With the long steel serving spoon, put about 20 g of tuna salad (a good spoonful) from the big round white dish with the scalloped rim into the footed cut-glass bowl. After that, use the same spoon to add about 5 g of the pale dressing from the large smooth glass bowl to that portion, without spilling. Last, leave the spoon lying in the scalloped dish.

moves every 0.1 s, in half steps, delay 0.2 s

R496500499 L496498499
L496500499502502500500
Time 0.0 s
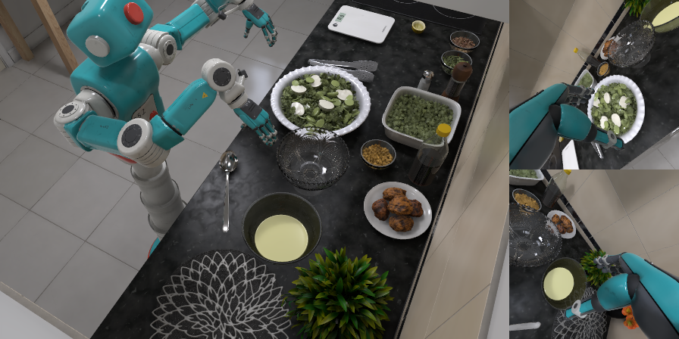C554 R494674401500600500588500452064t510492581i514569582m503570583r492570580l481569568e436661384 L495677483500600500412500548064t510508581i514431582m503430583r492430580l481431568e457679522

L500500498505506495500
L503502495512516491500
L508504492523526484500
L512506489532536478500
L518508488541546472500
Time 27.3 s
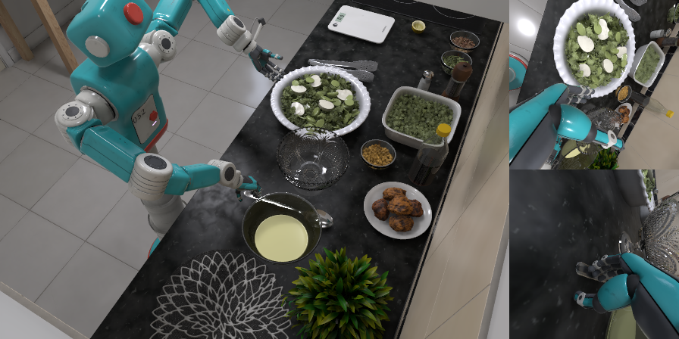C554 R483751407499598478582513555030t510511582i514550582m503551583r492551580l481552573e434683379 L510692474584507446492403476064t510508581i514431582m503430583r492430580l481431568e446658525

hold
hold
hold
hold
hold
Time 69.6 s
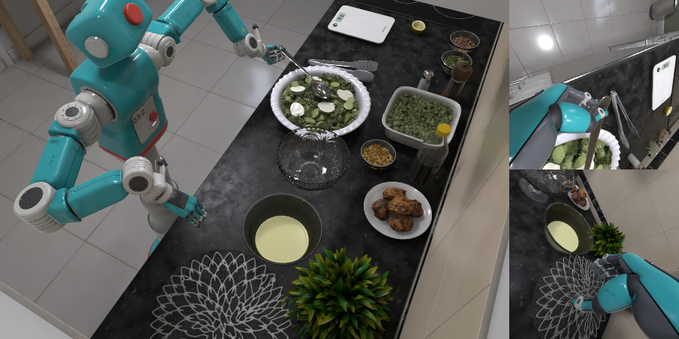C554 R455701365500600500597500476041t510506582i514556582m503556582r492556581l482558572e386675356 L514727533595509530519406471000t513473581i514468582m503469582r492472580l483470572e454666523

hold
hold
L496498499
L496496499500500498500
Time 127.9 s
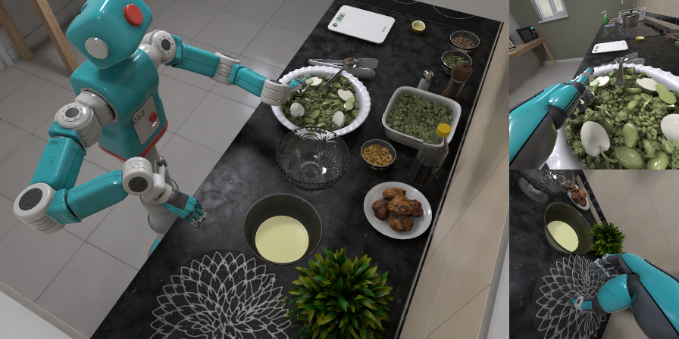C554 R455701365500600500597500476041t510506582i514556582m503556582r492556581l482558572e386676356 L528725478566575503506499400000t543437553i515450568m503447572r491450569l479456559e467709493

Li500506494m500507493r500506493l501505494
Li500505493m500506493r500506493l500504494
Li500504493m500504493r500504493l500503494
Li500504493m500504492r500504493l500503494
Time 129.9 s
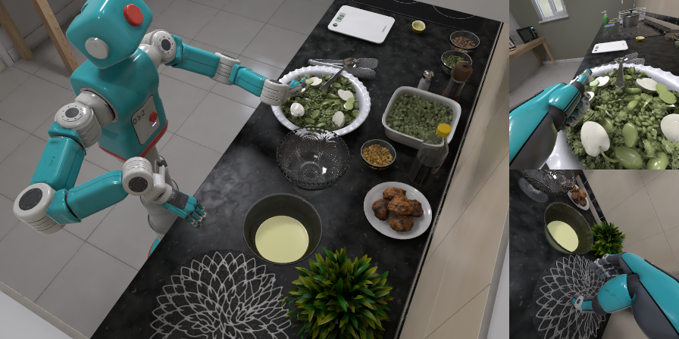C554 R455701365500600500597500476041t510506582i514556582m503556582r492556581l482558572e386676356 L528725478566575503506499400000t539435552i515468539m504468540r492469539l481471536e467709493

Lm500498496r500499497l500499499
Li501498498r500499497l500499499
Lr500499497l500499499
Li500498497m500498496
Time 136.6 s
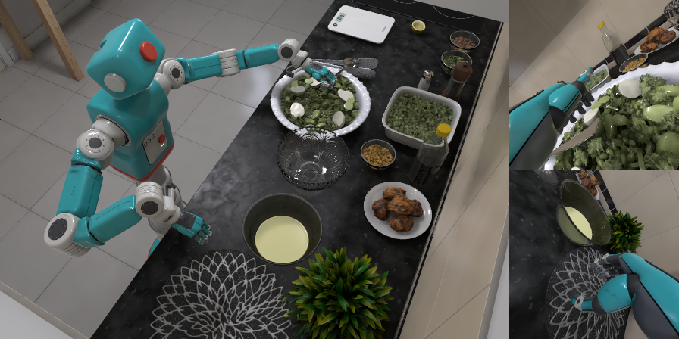C554 R455723365500600500597500476041t510506582i514556582m503556582r492556581l482558572e388704356 L544728485527587459411539524000t542437552i515451568m503448572r491452569l480458560e467718509

L505504503499516494500
L502504502499510496500i500499500
L498504498
L496512499
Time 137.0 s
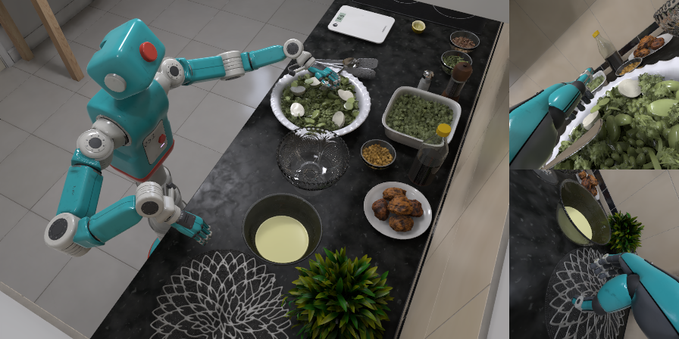C554 R455723365500600500597500476041t510506582i514556582m503556582r492556581l482558572e388704356 L546729486526585455417543534000t542437552i515448569m503445573r492448570l479455560e470717505

L496522501
L496532501
L496536499
L496532499
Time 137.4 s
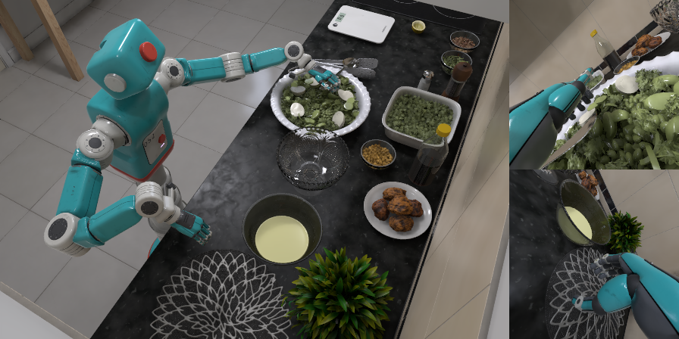C554 R455723365500600500597500476041t510506582i514556582m503556582r492556581l482558572e388704356 L546733486526585455417544535000t542437552i515447569m503445573r492448570l479455560e471718504

L494526499
L494518499
L496510501
L496504501
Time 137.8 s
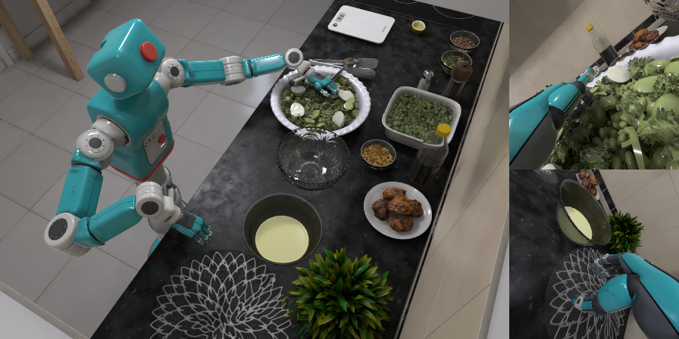C554 R455723365500600500597500476041t510506582i514556582m503556582r492556581l482558572e388704356 L546739486526585455417544535000t542437552i515447569m503445573r492448570l479455560e470721503

L496502499
hold
Lr499500500
hold
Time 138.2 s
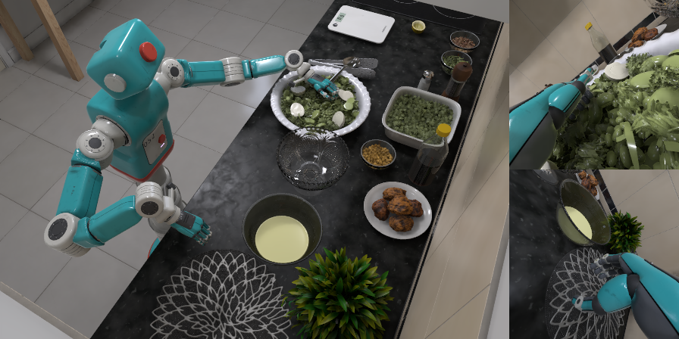C554 R455723365500600500597500476041t510506582i514556582m503556582r492556581l482558572e388704356 L546740486526585455417544535000t542437552i515447569m503445573r492448570l479455560e470721503

hold
hold
Lr500501501
hold
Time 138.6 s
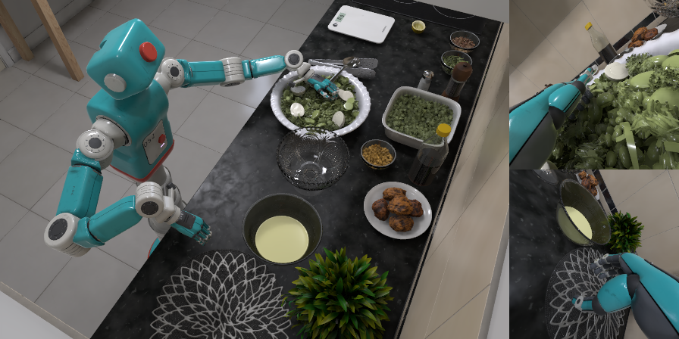C554 R455723365500600500597500476041t510506582i514556582m503556582r492556581l482558572e388704356 L546740486526585455417544535000t542437552i515447569m503445573r491448570l479455560e470721503

hold
hold
hold
hold
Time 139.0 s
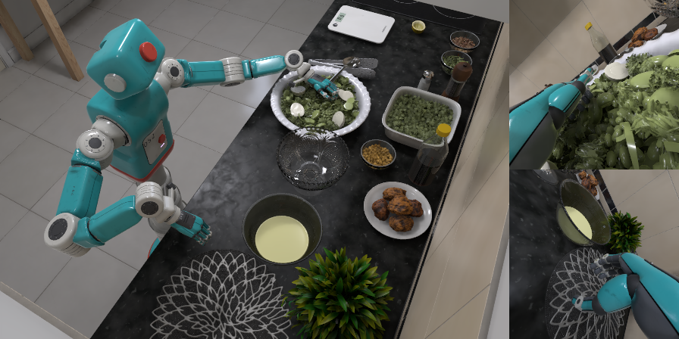C554 R455723365500600500597500476041t510506582i514556582m503556582r492556581l482558572e388704356 L546740486526585455417544535000t542437552i515447569m503445573r491449570l479455560e470721503

Lr501500500
Lr501500499
hold
Lr500499500
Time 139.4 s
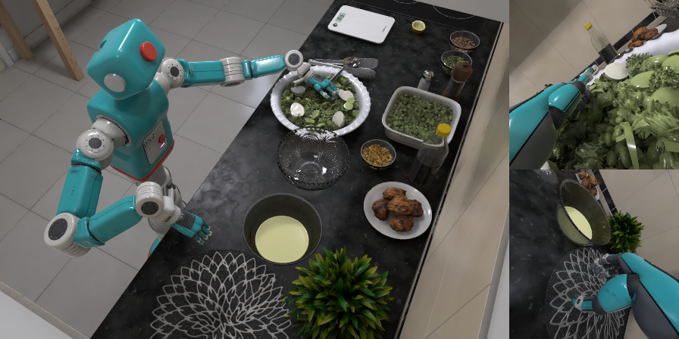C554 R455723365500600500597500476041t510506582i514556582m503556582r492556581l482558572e388704356 L546740486526585455417544535000t542437552i515447569m503445573r491449570l479455560e470721503

hold
hold
Lr499500500
hold
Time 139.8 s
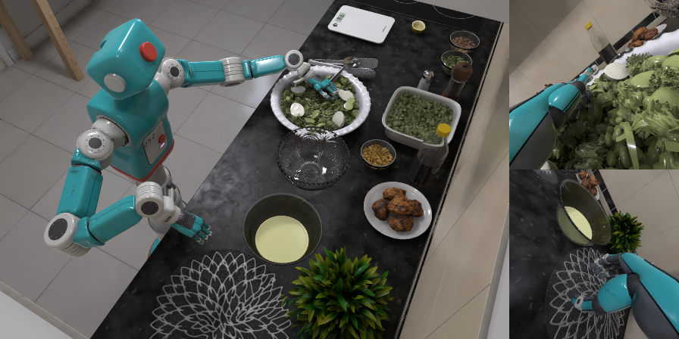C554 R455723365500600500597500476041t510506582i514556582m503556582r492556581l482558572e388704356 L546740486526585455417544535000t542437552i515447569m503445573r492448570l479455560e470721503

hold
hold
hold
hold
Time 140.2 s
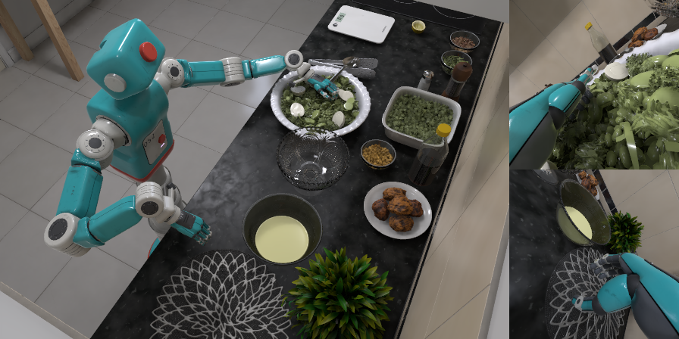C554 R455723365500600500597500476041t510506582i514556582m503556582r492556581l482558572e388704356 L546740486526585455417544535000t542437552i515447569m503445573r491448570l479455560e470721503

hold
hold
hold
Li500509495m500509495l501507496
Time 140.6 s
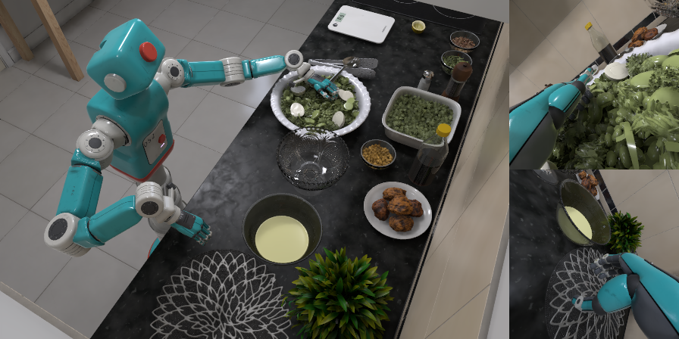C554 R455723365500600500597500476041t510506582i514556582m503556582r492556581l482558572e388704356 L546740486526585455417544535000t542437552i515447569m503445573r491448570l479455560e470721503

hold
Li500508495m500509494l501507495
Li500507494m500508494l501505495
Li500506494m500507493l501505494
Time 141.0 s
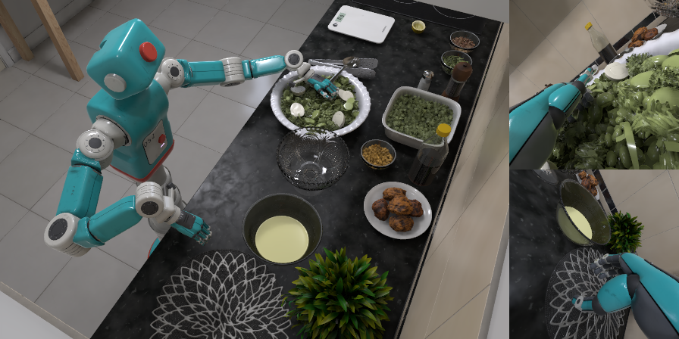C554 R455723365500600500597500476041t510506582i514556582m503556582r492556581l482558572e388704356 L546740486526585455417544535000t542437552i515455565m503453569r491448570l480461556e470721503

Li500505493m500506493l500504494
Li500504493m500504493l500503494
Li500504493m500504492l500503494
Li500504493m500504492l500503494
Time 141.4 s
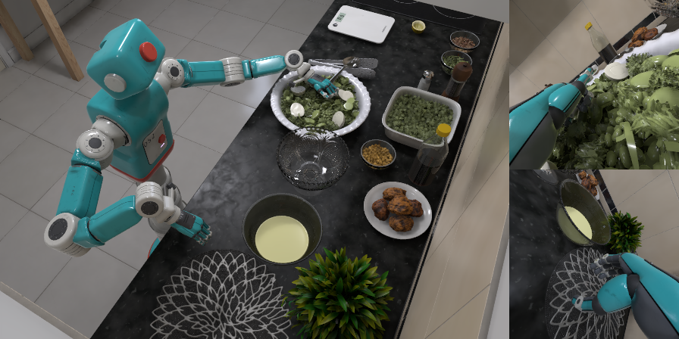C554 R455723365500600500597500476041t510506582i514556582m503556582r492556581l482558572e388704356 L546740486526585455417544535000t542437552i515462557m503461560r491448570l481467548e470721503

Li500504493m500505492l500502494
Li500502496m500503495r501504497
Li500500499m500500499r501505496l501500500
Lt499499500i500500499m500500499r500505497l500500499
